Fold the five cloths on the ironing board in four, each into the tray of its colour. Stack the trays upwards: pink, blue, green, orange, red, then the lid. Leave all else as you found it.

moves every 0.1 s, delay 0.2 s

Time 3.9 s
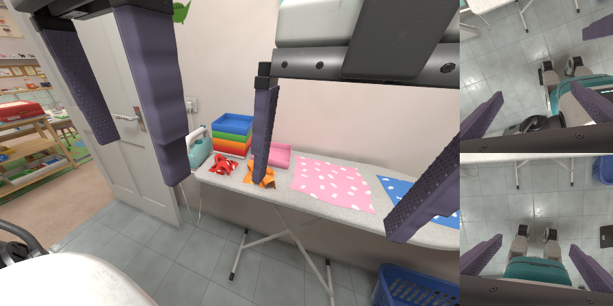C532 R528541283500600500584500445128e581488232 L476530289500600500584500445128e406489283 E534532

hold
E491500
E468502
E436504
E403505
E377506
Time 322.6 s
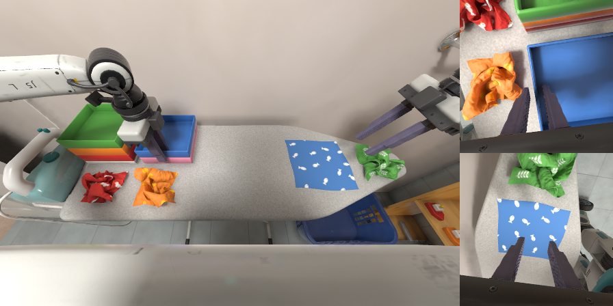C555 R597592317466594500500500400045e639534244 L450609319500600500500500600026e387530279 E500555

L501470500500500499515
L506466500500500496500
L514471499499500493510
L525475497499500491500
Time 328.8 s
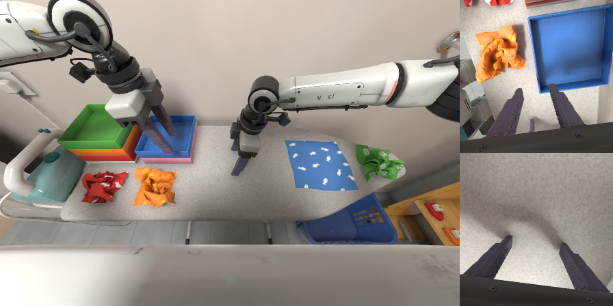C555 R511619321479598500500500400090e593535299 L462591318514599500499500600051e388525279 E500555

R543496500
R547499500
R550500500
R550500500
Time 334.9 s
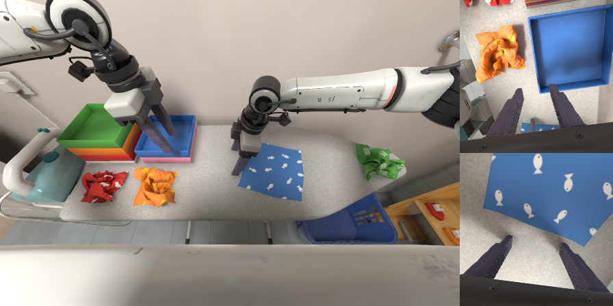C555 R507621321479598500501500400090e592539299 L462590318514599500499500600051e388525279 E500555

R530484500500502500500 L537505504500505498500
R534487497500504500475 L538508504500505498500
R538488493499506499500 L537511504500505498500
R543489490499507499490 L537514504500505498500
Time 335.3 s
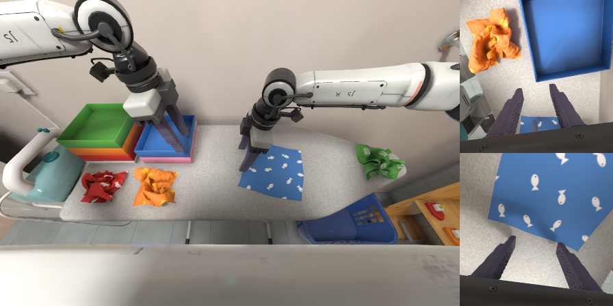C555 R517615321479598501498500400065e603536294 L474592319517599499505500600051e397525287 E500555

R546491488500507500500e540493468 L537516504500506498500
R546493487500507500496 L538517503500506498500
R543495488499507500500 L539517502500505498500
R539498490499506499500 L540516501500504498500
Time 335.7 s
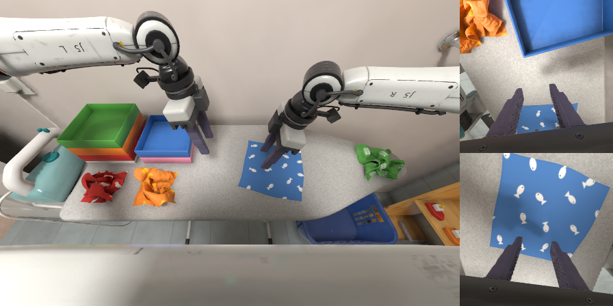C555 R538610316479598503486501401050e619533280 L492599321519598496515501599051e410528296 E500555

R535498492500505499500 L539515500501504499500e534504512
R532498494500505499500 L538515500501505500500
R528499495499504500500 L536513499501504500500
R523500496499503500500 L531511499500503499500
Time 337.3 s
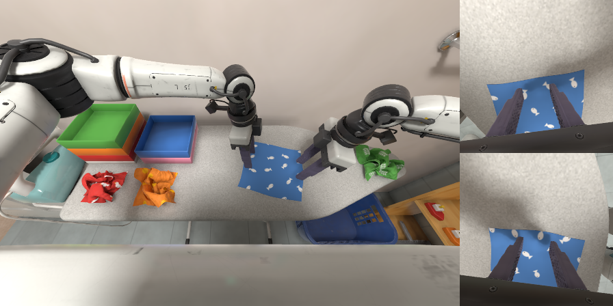C555 R560620310480598505475500403050e632538263 L521620320520598495525500597051e437539304 E500555

R500500500
hold
hold
R500502500 L500502500
R500503500 L500504500
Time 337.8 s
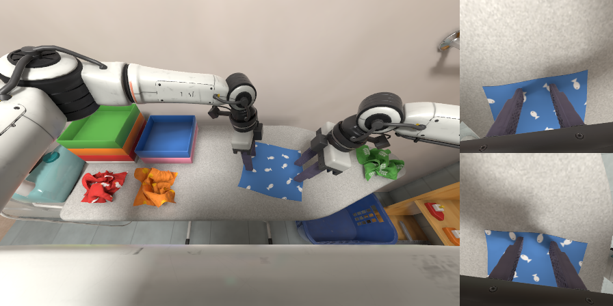C555 R560621311479598505475500403050e632538263 L521621320520598495525500597051e437539304 E500555

R499504500 L501505500
R499504500 L501506500
hold
L501505500
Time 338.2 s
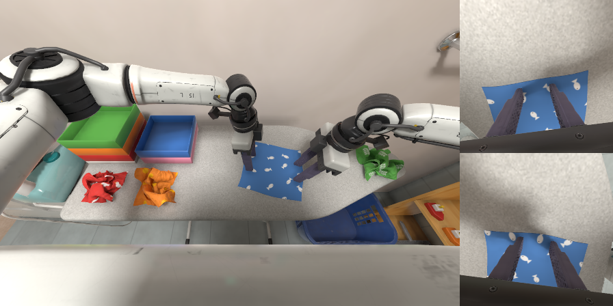C555 R560621311480598505475500403050e632539264 L522621321520598495525500597051e437540304 E500555

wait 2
R499504500500500500490 L501505500500500500490
hold
R499503500
L501504500
hold
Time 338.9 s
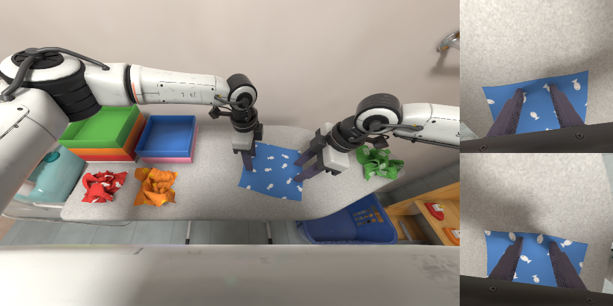C555 R559621311480598505475500403041e632539264 L522621321520598495525500597051e438540304 E500555

hold
R500504501500500501490 L501505500500500499490
hold
R501503501499500500497 L500505500500500500497
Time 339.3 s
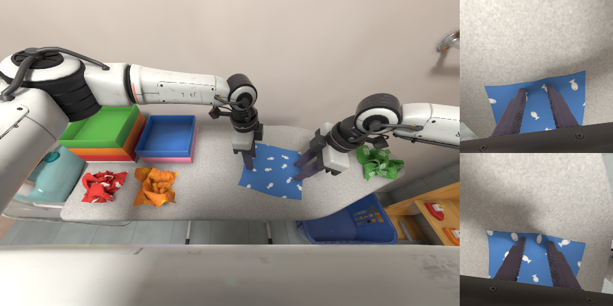C555 R559621311480598505475500403031e632539264 L522621321520598495525500597032e438540304 E500555

hold
R501504500500500500490 L500505501500500500490
hold
hold
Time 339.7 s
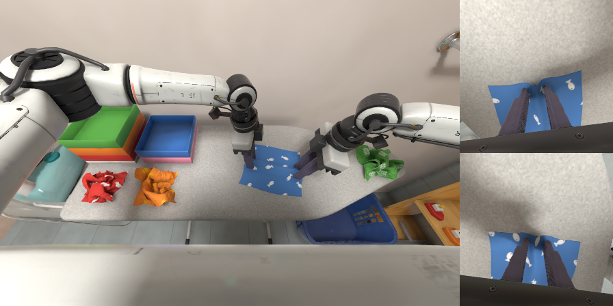C555 R559621311480598505475500403020e632539264 L522621320520598495525500597020e437540304 E500555

hold
R500504500499500500490 L500505501500500500490
hold
hold
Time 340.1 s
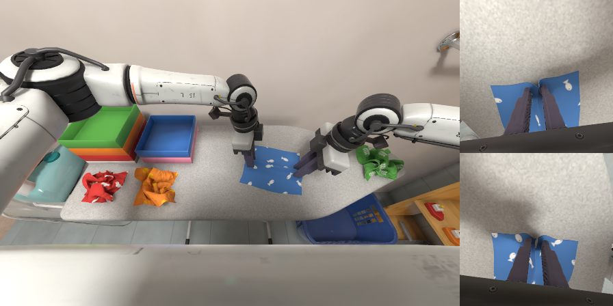C555 R559621311479598505475500403009e632539264 L522621320520598495525500597010e437540304 E500555

hold
R500504500500500500495 L500505501500500500495
R500504500500500500495 L500505501500500500495
hold
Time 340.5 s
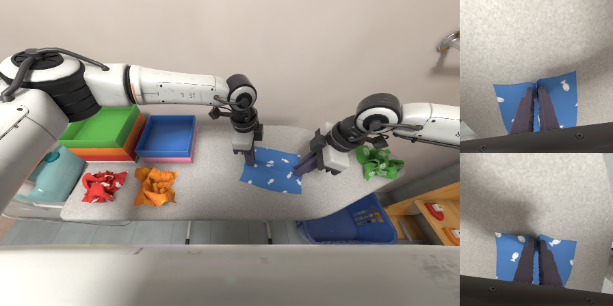C555 R559621311479598505475500403003e632539264 L522621320520598495525500597003e437540304 E500555

hold
hold
hold
hold
hold
L500506501
hold
L500505501
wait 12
L500506501
hold
L500505501
hold
hold
hold
hold
hold
hold
hold
hold
hold
hold
L500506501
hold
L500505501
hold
hold
hold
hold
hold
hold
hold
hold
hold
hold
hold
L500506501
hold
L500505501
hold
hold
hold
R501493499499499499500 L499494501
R501481500 L499483501501499501500
R500473501 L499474501
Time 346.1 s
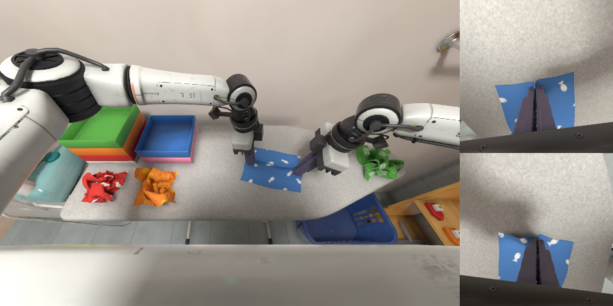C555 R559620310480598505475500403003e632538264 L522620320520598494525500597003e437539304 E500555

R499471501500499500500 L498471501500499500500
R499471503 L497471502500498500500
R498472505499498500500 L496472502500498500500
R495475508500496500500 L494474503500496500500
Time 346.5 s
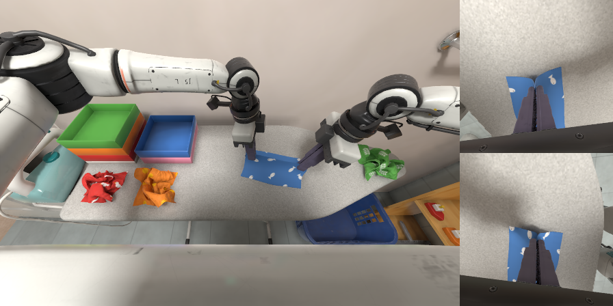C555 R559609311480598505477500403003e632535263 L521610321520598496523500597003e436533303 E500555

R492478512500494499500 L491478505500494500500
R488481518500492499500 L486481508500493501500
R485485522500491500500e482488524 L483484510500492501500
R484491522500492500500e482491523 L482490510500491500500
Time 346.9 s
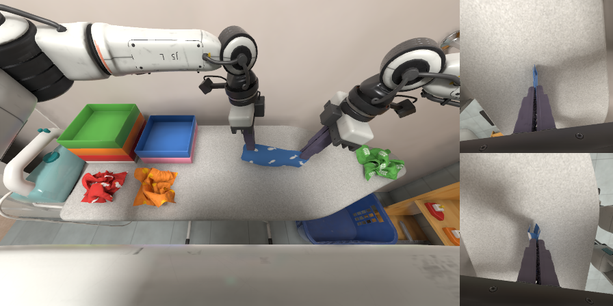C555 R556598315480598503483500401003e628531269 L518599322521598497516499599003e432528302 E500555

R484497521500492500500 L482497509500492500500
R484503518500493500500 L484503508500493500500
R486506515500494500500 L486506507500494500500
R492504509 L491505504500496500500
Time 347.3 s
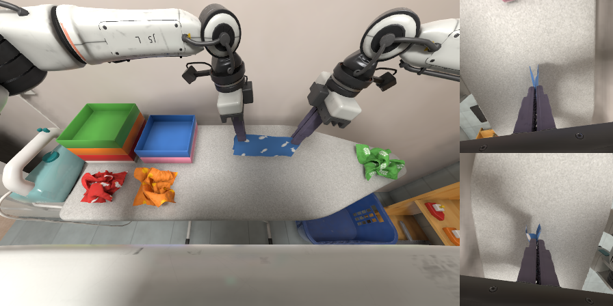C555 R549595325480598500496499400003e620529279 L510595326521598500504499600003e425526301 E500555

R497501503501499500500
L500500499
hold
hold
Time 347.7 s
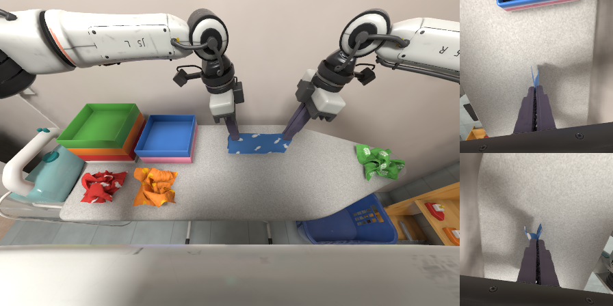C555 R546596328480598499500499400003e618529281 L507597328521598501499499600003e423527300 E500555

hold
R501507499 L500506498
R501514497 L501513496499500500500
R500518494500499501500 L500517494
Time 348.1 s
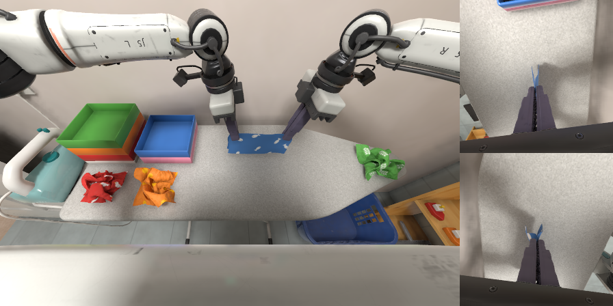C555 R546597328480598500500500400003e618530281 L507597327521598501499499600003e423527300 E500555

R500518492 L500517492
R501517489 L500517489
R500516486 L500517486
R500515484 L499516483e498503500
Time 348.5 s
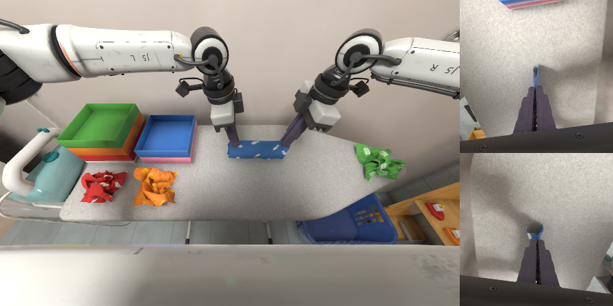C555 R546605324479598499501500400003e620533279 L508605324521598500500500600003e422530301 E500555

R500515482 L499515482e499502500
R500515481 L500514482e499504500
R500515481 L500515482e499506500
R500514482 L500514481499501500500e499504500
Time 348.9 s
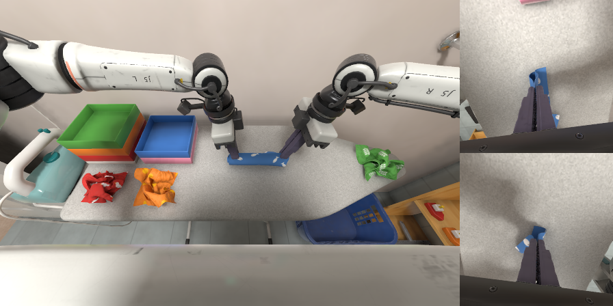C555 R546612317479598500501500400003e623536277 L507612316521598500499500600003e421533301 E500555

R500512482 L499512481
R501510481 L499509481
R501508481 L500507482
R500507483 L500506483
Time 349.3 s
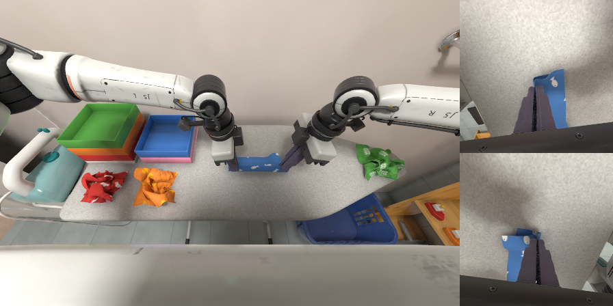C555 R546617308479598500501500400003e626538274 L507617308521598500500500600003e421534300 E500555

R500504485 L500504485
R500502490500500500500 L500502490
hold
hold
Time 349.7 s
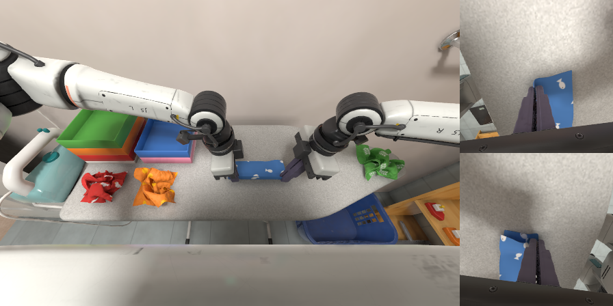C555 R546619302479598500501500400003e627539271 L507619302521598500500500600003e421534301 E500555

hold
hold
hold
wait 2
R500500500500500500533 L499500500500500500532
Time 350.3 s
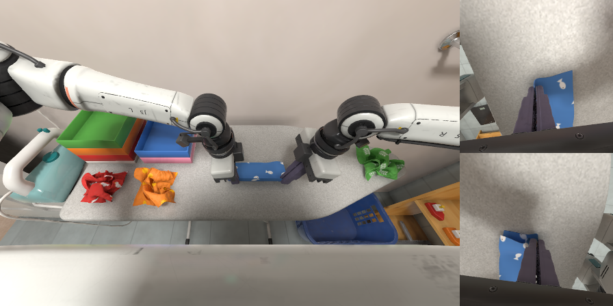C555 R546619302479598500501500400003e627539271 L507619302521598499500501600003e421534300 E500555

hold
L500500500
hold
hold
hold
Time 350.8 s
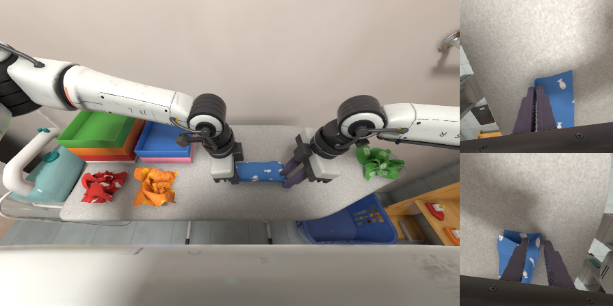C555 R546619302479598500501500400036e627539271 L507619302521598499500501600035e420534300 E500555

hold
hold
R502485500500500500507e501491497 L498486500500500500504
R503473500500500500511e504486494 L497473500500500500505
R503476500500496499500 L497475500500500499500
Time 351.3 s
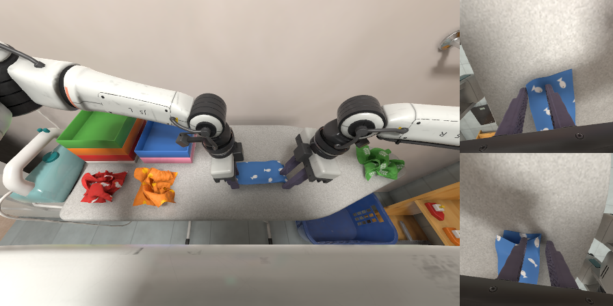C555 R547616302479598500501500400036e628537270 L507616302521598499500501600035e420533300 E500555

R503486500500492498513 L500486500500499498500
R502492501501488498500 L502493502500499497500
R502494501501486498504 L503494502500500496500
R503495502501485498500 L504495502500500495500
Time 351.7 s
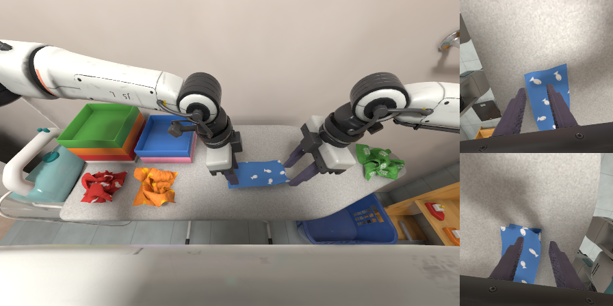C555 R548608302481598498515501401053e628534270 L507608302524597500500500600040e417530299 E500555

R502496504501484498500 L505496503500500495500
R502497504500483497500 L506496505500500495500
R502498504501483497505 L507497505500500494500
R502498504501483497500 L507498505501500494500
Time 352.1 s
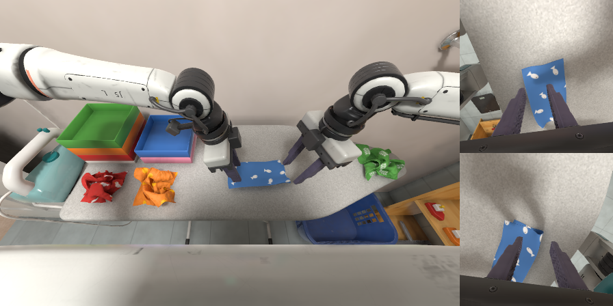C555 R549607304485599495535501406053e626533273 L509606304531595500500500600040e414531298 E500555

R502498504501483497503 L507498505501500495500
R502499504501482497500 L507498504500500495500
R502500503501482498500e496496505 L506499503500499495500
R501500503502482499500 L506500503500499495500
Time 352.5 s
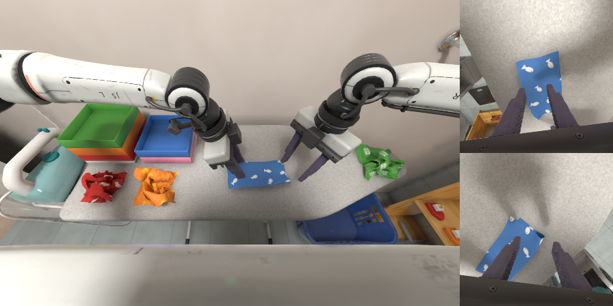C555 R550606305491599494559500419061e623532276 L512606306538592500500500600040e412533297 E500555

R500500503503482500500 L506500502500500495500
R500501502503482500500 L506500502500500496500
R499502502502482500500 L506501502500500496497
R499502502502483500500 L507501502500500496500
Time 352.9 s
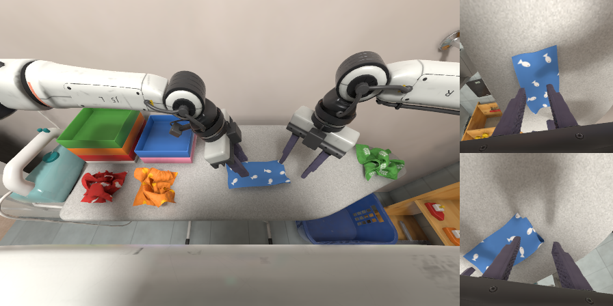C555 R550606306493600495581503441061e622532277 L515606307545589501499500600040e411536297 E500555

R499502502503483500500 L506501503500500496500
R498502502503483500500 L506502502500500496500
R498502502502484500500 L506503501500500496500
R498502502502485500500 L506503501500500497500
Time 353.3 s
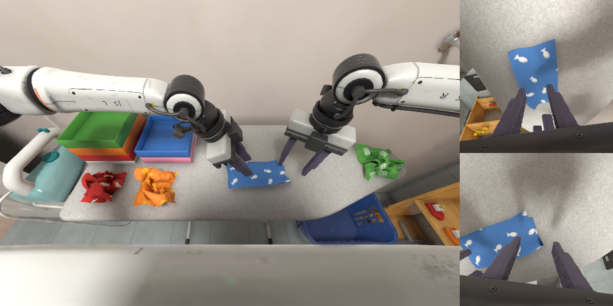C555 R549607307494600497593504465061e621533278 L518607308550586501499500600037e410539297 E500555

R499503502502485500500e499497501 L506503501500500497500
R498504501502486501500 L506503501500500497500
R498503502502486501500 L505503501500500497500
R498503501502487500500 L505504501500500497500
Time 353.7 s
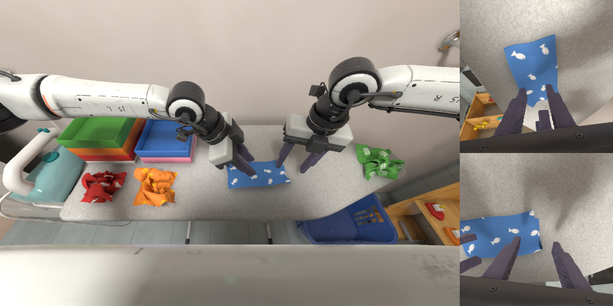C555 R548609308494600499599506486061e621532279 L520608308554584501499500600037e410541297 E500555

R498503501502489500500 L504504501500500497500
R499503500501493500500 L502502500
R500501500
hold
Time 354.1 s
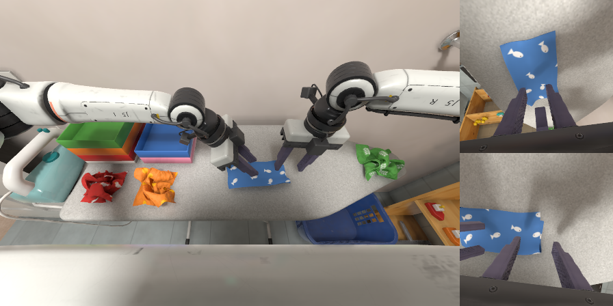C555 R548610308494600500600506501061e620533279 L522609308557582500499500600037e410543296 E500555

hold
R498507502500501500497 L504507501500500500497
R496514503 L508513502500500500495
R496517503500500500500 L509516502
R496516504501500500497 L509515502e508507503
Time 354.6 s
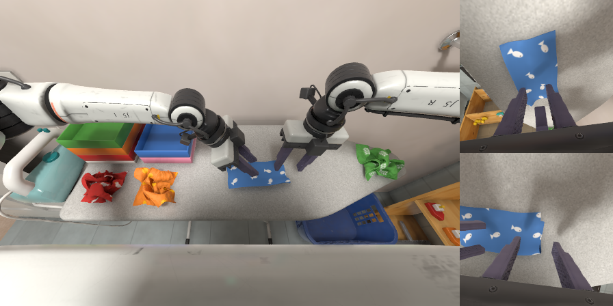C555 R547613309494600500600506500060e619535280 L523612309557582500499500600037e412545297 E500555

R496515503 L509515503501501499500e509506503
R496514503 L508514502
R497509502 L505508501500500500500
R499503501
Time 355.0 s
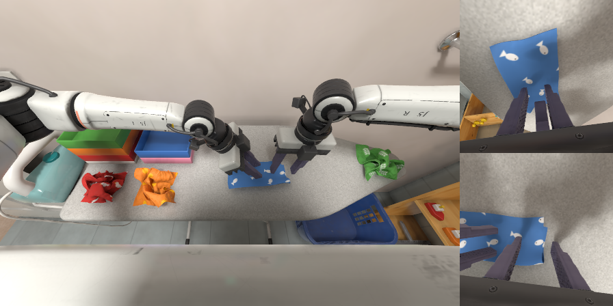C555 R545620310494600500600506500057e617538283 L527618310558582500500500600032e416548298 E500555

L500500500
hold
hold
L501501500
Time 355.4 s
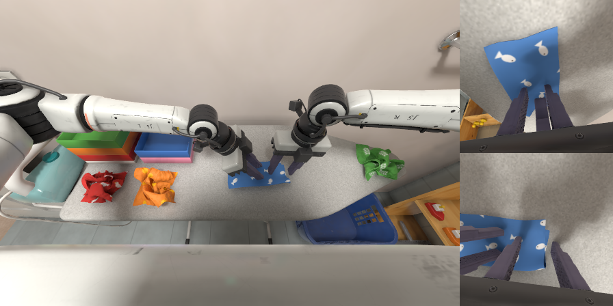C555 R545620311494600500600506500057e617538283 L528619310557582500500500600032e416548299 E500555

L501502500
L502503500
L502503500500500500497
hold
hold
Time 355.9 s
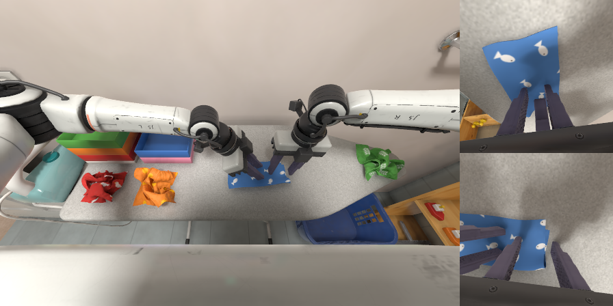C555 R545620311494600501600506500057e617538283 L528620310558582501500499600032e417549299 E500555

L501502500500500500496
hold
hold
L500503499
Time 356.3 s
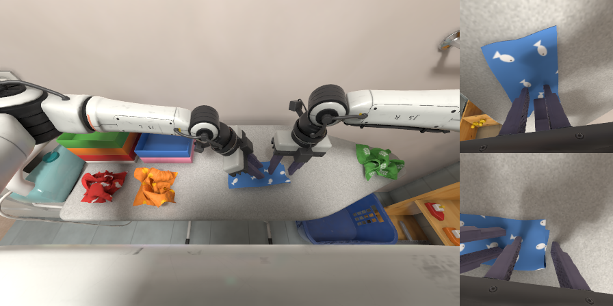C555 R545620311494600501600506500057e617538283 L528620310558582501500499600028e417549299 E500555

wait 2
R500501500 L500502499499500500503
R500502500
R500502500
R500502500
R500503500
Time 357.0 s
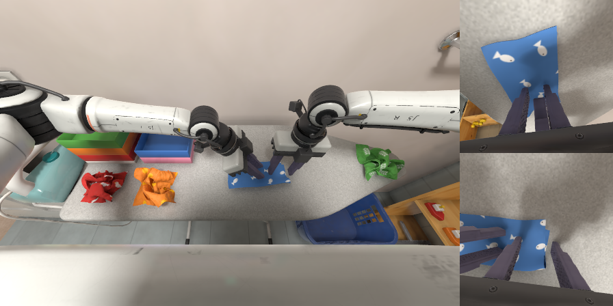C555 R545621311494600501600506500057e617538283 L528619310558581501500499600031e417549299 E500555

L500503499499500501497
hold
hold
hold
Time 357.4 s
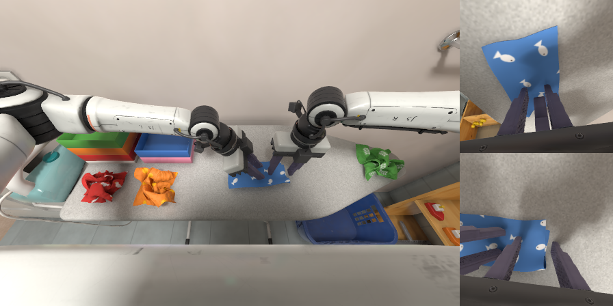C555 R545621311494600501600506500057e617538283 L528620310558582501500499600028e417549299 E500555

hold
R499501500500500501491
hold
R498501500500500501481 L500502499499500500503
R497501500
R497501500500500500487
R497501500500500501500
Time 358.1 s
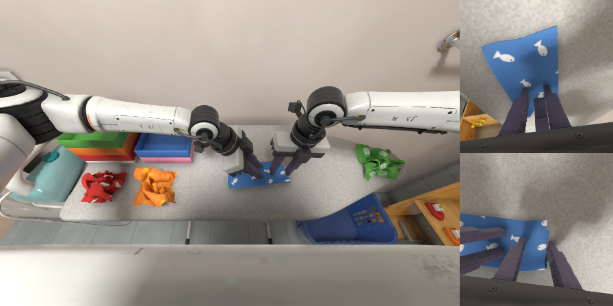C555 R544621311494600500600506500030e617539283 L528619310558582501500499600030e417549299 E500555

R497501500500500502490 L500503500500500500497
R497502500500500502500
R496502500500499502492
R496502500500499502500 L500503500499500501509
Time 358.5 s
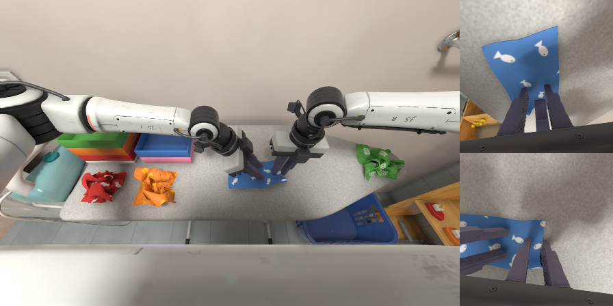C555 R543621311492600501600508500016e617539283 L528620310558581501500499600031e417549299 E500555

R496503500499500502500
hold
hold
R499502500500500500496
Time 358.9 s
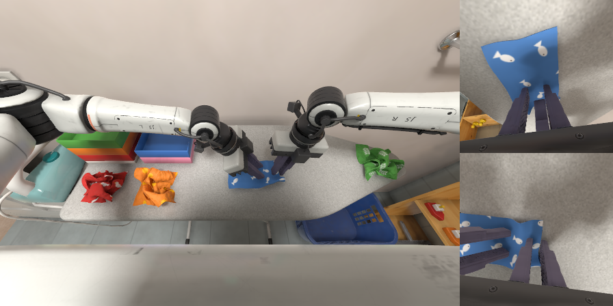C555 R543621311490600500600510500015e617539283 L528620310557582501500499600030e417549299 E500555

R499502500500500500509
R500500501 L500500501500500500500
hold
R500501500
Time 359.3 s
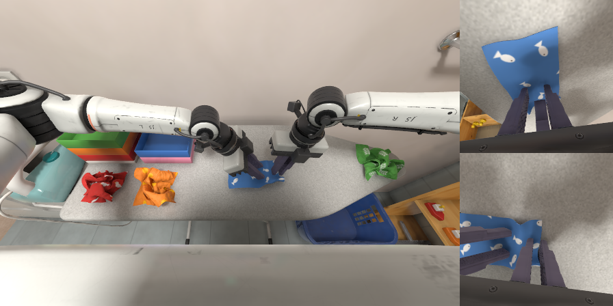C555 R542621311490600500600510500012e617539283 L528619310558582501500499600030e417549299 E500555

hold
L500501500
hold
R500501500500500500512
R501499500500500498500
